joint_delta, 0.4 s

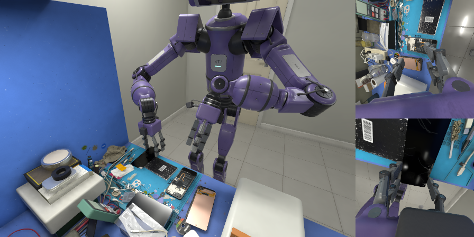R joints 41 50 -47 102 -126 80 -132, 455 -180 19, 1 6 -100, 3 -100 -6, 75. L joints 50 51 -48 125 -144 84 0, 501 85 174, 45 -13 -88, -86 -34 -39, 60. Torso joints 514. Camera 980 297 563, -76 -46 -46, -52 85 0

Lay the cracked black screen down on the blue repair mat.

R499501499502500500501491 L501499500498502501499500
